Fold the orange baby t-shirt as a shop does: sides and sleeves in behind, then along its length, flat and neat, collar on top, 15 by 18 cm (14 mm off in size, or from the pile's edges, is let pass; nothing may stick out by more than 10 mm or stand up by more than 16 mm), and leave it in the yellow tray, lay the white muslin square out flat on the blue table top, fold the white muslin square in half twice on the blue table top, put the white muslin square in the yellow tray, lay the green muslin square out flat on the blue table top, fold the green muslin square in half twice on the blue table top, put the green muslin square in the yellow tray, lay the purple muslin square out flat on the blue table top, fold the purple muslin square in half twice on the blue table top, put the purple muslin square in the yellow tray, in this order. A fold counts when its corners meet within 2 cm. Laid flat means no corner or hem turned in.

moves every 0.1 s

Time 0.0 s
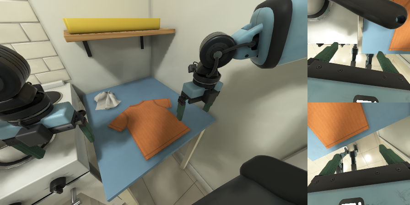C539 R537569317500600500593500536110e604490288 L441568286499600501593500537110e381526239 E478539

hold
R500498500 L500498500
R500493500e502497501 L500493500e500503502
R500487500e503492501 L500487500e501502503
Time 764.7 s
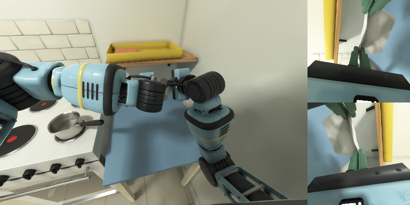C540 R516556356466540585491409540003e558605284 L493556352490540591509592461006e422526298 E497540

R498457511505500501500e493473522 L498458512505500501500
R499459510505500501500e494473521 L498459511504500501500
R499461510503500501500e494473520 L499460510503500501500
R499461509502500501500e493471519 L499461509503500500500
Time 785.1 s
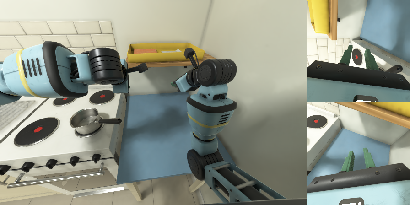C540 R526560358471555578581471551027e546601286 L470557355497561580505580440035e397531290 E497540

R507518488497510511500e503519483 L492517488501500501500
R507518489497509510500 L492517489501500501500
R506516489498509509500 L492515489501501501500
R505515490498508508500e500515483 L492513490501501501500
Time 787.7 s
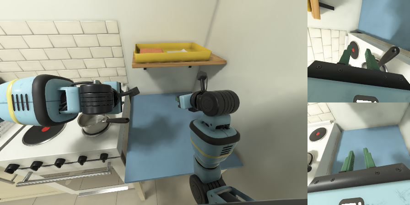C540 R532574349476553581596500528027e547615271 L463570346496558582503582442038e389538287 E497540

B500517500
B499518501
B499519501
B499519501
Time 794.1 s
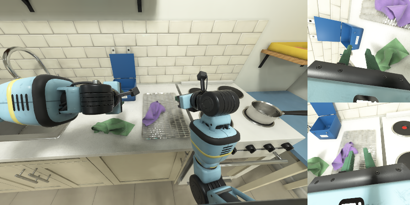C540 R532574349476553581596500528027e547615271 L463570346496558581503582442038e389538286 E497540

B500531501
B500530501
B499529501
B499529501
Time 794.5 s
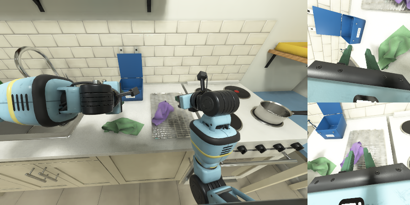C540 R532574349476553581596500528027e546615270 L463570346496558581503582442038e388538286 E497540

B499528501
B499527501
B499525501
B500524501
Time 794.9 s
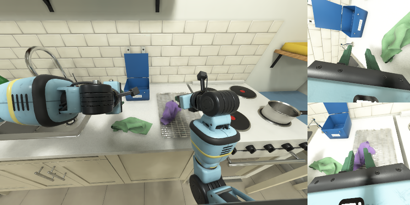C540 R532574349476553581596500528027e546615271 L463570346496558581503582442038e388538286 E497540

B500523501
B499523501
B499522501
B499520501
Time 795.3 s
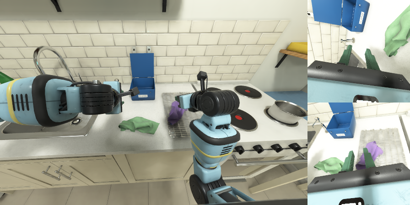C540 R532574349476553581596500528027e547615271 L463570346496558581503582442038e389538286 E497540

B500519501
B500518500
B500517500
B499516501
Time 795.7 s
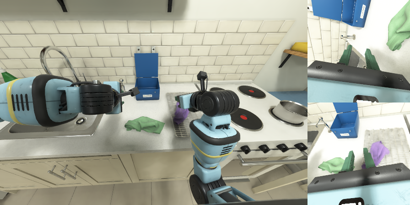C540 R532574349476553581596500528027e547615271 L463570346496558581503582442038e389538286 E497540

B499515501
B500513500
B500512500
B500511501
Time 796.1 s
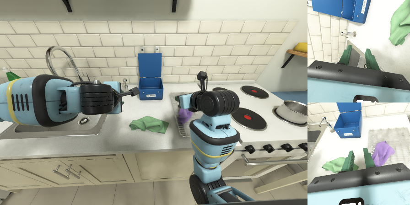C540 R532574349476553581596500528027e547615271 L463570346496558581503582442038e389538286 E497540

B500510501
B500509500
B499507500
B499506500
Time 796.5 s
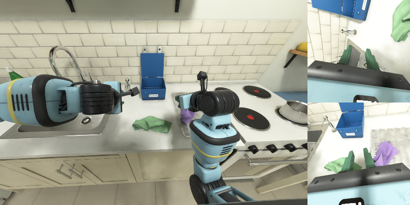C540 R532574349476553581596500528027e547615271 L463570346496558581503582442038e389538286 E497540

B500505500
B500504500
hold
hold
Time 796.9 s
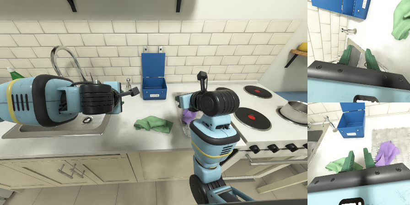C540 R532574349476553581596500528027e548615271 L463570346496558581503582442038e390538286 E497540

hold
hold
hold
R498507500498500499500
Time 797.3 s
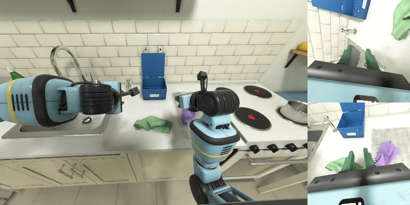C540 R532574349476553581596500528027e547615271 L463570346496558581503582442038e389538286 E497540

R498515500495499498500
R497522500493499498500
R496526499492499498497
R495530499490499497497
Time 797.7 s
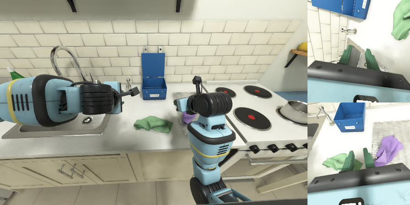C540 R530582349477561576596500530024e548616269 L463570346496558581503582442038e389538286 E497540

R495533499489498496500
R495534499489498496500
R495533499489498497500
R495531499489499497500
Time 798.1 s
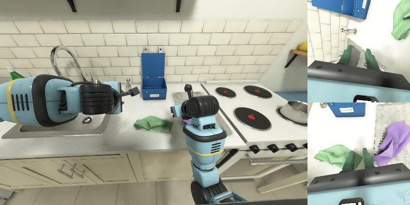C540 R528596348478573564595500532024e548617267 L463570346496558581503582442038e389538286 E497540

R495528499490499497500
R496523499492499497500
R497517499495499498500
R499510499497499499500
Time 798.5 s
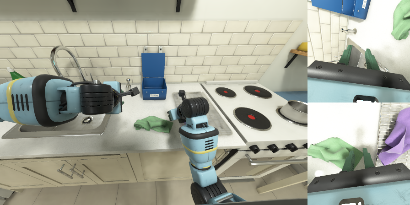C540 R526607348481581555594500533024e548618266 L463570346496558581503582442038e389538286 E497540

R500503500499500500500
hold
hold
R498504501498500499500
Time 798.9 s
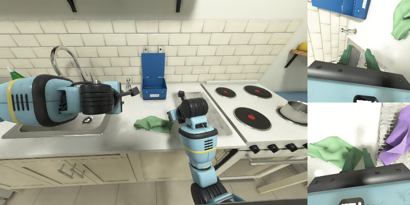C540 R526608348481582554594500533024e548618266 L463570346496558581503582442038e389538286 E497540

R496508501495500498500
R494512501493500498500
R494515501492500497500
R496518501492500497500
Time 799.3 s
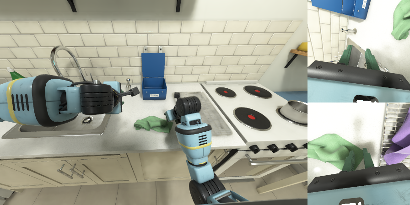C540 R524613349484588545594500533024e547617268 L463570346496558581503582442038e389538286 E497540

R498518501493500498500
R499516500495500498500
R500512499496500499500
R500507499
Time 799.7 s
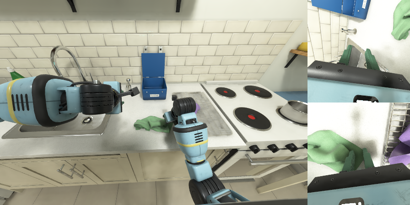C540 R524619349486591539594500533024e547616268 L463570346496558581503582442038e389538286 E497540

R500503500
hold
hold
R500499500
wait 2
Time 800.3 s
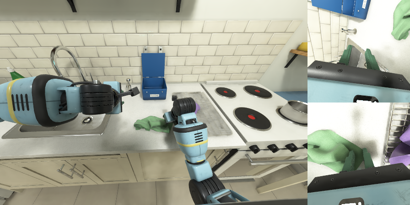C540 R524620349486591538594500533024e547616268 L463570346496558581503582442038e389538286 E497540

R500499500
hold
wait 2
R500501500
R500502500
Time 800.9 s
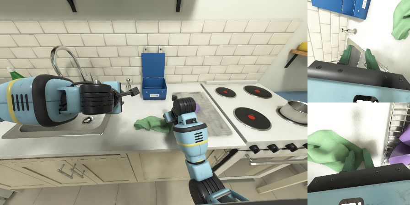C540 R524619349486591538594500533024e547616268 L463570346496558581503582442038e389538286 E497540

R500503500
R500503500
R500502500
R500503500
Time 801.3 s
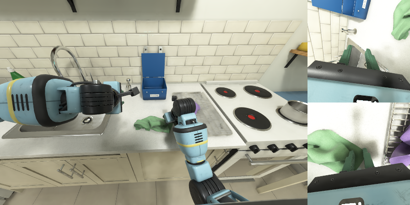C540 R524620349486591538594500533024e547616268 L463570346496558582503582442038e389538286 E497540

hold
hold
R500503500500500499496
hold
hold
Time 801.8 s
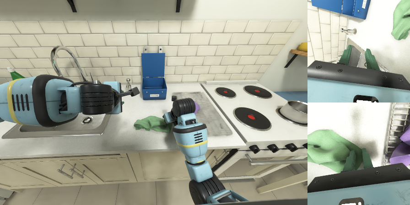C540 R524620349487591539594500533020e547616268 L463570346496558581503582442038e389538286 E497540

hold
R501503500499500500496
hold
hold
hold
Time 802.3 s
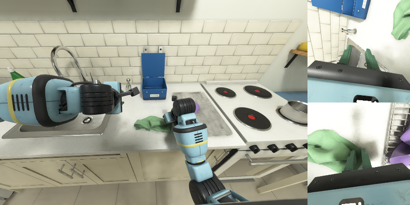C540 R524620349486591538594500533016e547616268 L463570346496558581503582442038e389538286 E497540

R500503500500500500495
hold
hold
hold
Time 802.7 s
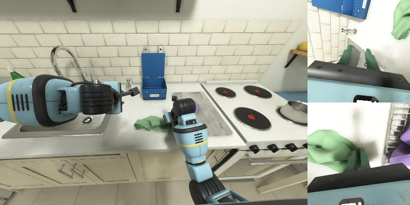C540 R524620349486591539594500533011e547617268 L463570346496558581503582442038e389538286 E497540

R500503500499500499497
hold
hold
hold
R501503501500500500497
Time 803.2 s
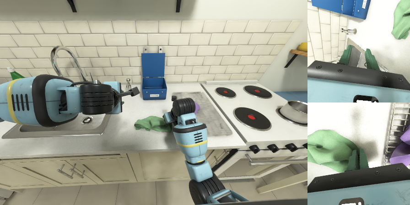C540 R524620349487591538594500533007e547616268 L463570346496558582503582442038e389538286 E497540

hold
R501503500500500500505
hold
R500503500499500500495
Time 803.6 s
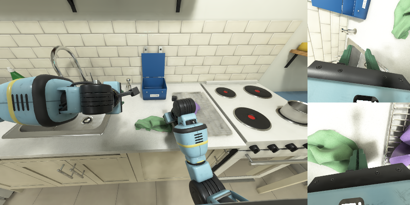C540 R524620349486591539594500533004e547617268 L463570346496558582503582442038e389538286 E497540

R500503500
hold
hold
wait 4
R499497500503500501500
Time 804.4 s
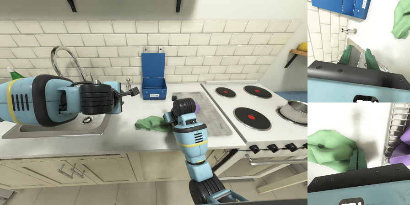C540 R524620349486591538594500533002e547616268 L463570346496558582503582442038e389538286 E497540

R498491500505500502500
R496484500507501502500
R495481500509502503500
R495479500510502503500
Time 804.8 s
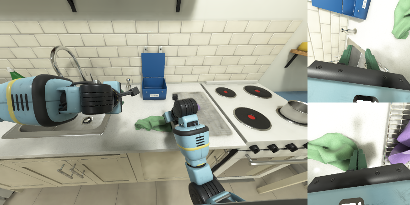C540 R522614349484586548595500532002e546617266 L463570346496558582503582442038e389538286 E497540

R495476500510502503500
R493472501511502503500
R492470501511503503500
R491467501512504504500e501498503
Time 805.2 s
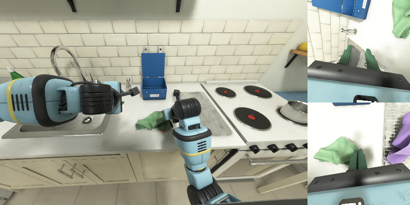C540 R519603349482577561596500529002e544617265 L463570346496558582503582442038e389538286 E497540

R491465501513504504500e504498506
R492464502512504503500e500496507
R493463502512504503500
R493459502512504503500
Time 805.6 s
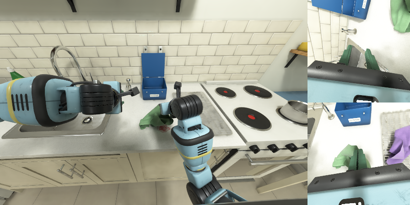C540 R516587349482564575597500523002e544616268 L463570346496558582503582442038e389538286 E497540

R495460502511504503500
R496459502511504502500
R496459502511503502500e501487518
R497459502510503502500e508485523
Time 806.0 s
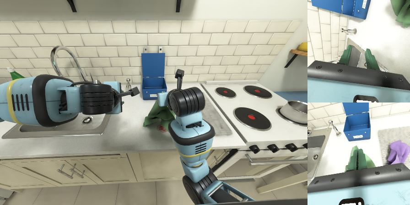C540 R514572350484552584598500518002e542611274 L463570346496558581503582442038e389538286 E497540

R498459503509503502500e503483521
R498460502509503501500e496483517
R498461502509503501500
R499463502509503501500
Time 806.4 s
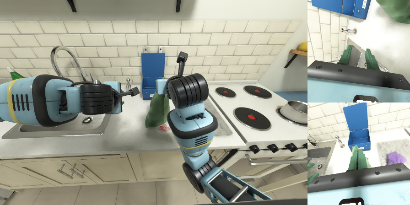C540 R513554351487539591599500514002e541604282 L463570346496558582503582442038e389538286 E497540

R499464502508503501500
R500466502507503500500
R500468502507503500500
R500470502506503501500
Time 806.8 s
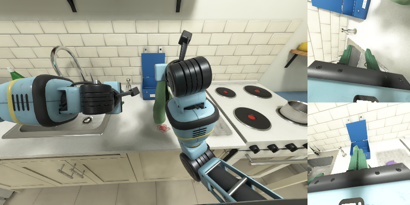C540 R513537352492527596600499509002e539596287 L463570346496558582503582442038e389538286 E497540

R499473502505502501500
R500475502505502500500
R500478501505502500500e507485513
R500481501504502500500e513485515
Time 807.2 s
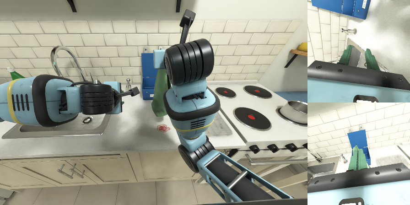C540 R513527352494520598600500506002e538589292 L463570346496558581503582442038e389538286 E497540

R501485502503501500500e509487511
R501491501e503493505
hold
hold
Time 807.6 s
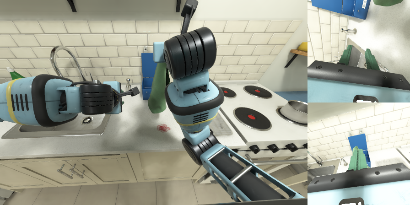C540 R513522352495517598600500505002e541586295 L463570345496558581503582442038e389538286 E497540

R500500500
hold
hold
hold
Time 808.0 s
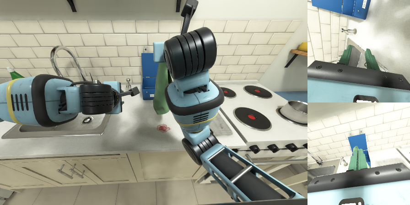C540 R513522352495517598600500505002e541586295 L463570345496558581503582442038e389538286 E497540

hold
hold
hold
hold
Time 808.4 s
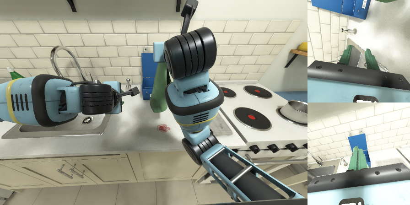C540 R513522352495517598600500505002e541586295 L463570345496558581503582442038e389538286 E497540

hold
hold
hold
hold
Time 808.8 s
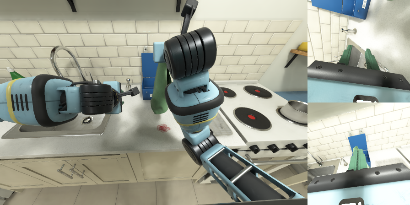C540 R513522352495517598600500505002e541586295 L463570345496558581503582442038e389538286 E497540

hold
hold
hold
hold
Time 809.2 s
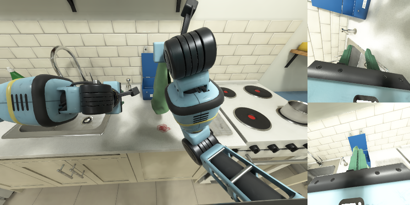C540 R513522352495517598600500505002e541586295 L463570345496558581503582442038e389538286 E497540

hold
hold
hold
hold
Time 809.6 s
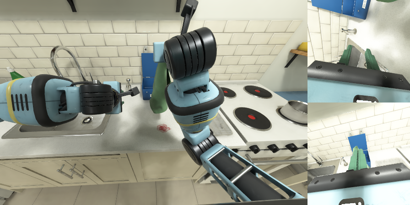C540 R513522352495517598600500505002e541586295 L463570345496558581503582442038e389538286 E497540

hold
hold
hold
hold
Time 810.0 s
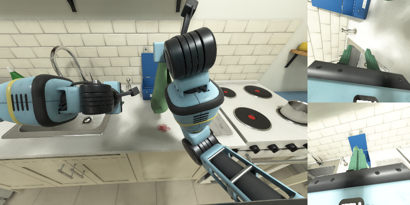C540 R513522352495517598600500505002e541586295 L463570345496558581503582442038e389538286 E497540

hold
hold
hold
hold
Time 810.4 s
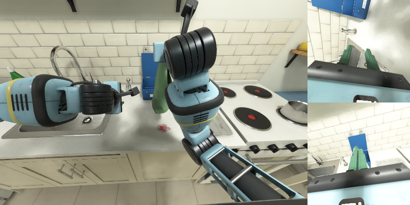C540 R513522352495517598600500505002e541586295 L463570345496558581503582442038e389538286 E497540

hold
hold
hold
hold
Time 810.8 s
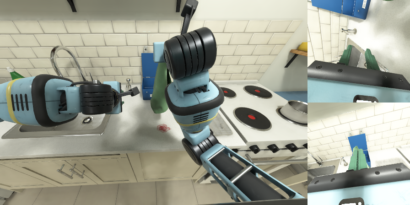C540 R513522352495517598600500505002e541586295 L463570345496558581503582442038e389538286 E497540

hold
hold
hold
hold
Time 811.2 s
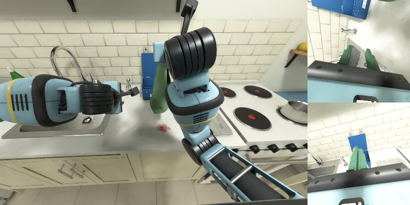C540 R513522352495517598600500505002e541586295 L463570345496558581503582442038e389538286 E497540

hold
hold
hold
hold
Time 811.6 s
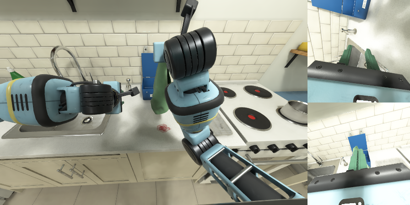C540 R513522352495517598600500505002e541586295 L463570345496558581503582442038e389538286 E497540

hold
hold
R500500501499501503500
R500500501499501506500
R500499501499501508500
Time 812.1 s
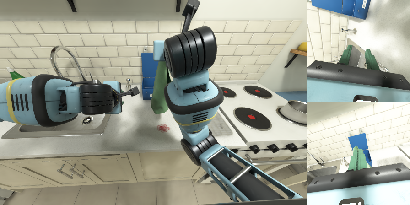C540 R513522353495518598600505504002e540586295 L463570345496558581503582442038e389538286 E497540

R501499502499501509500
R501499502498501510500e499497501
R501500502498502511500e505496504
R501499503498502513500
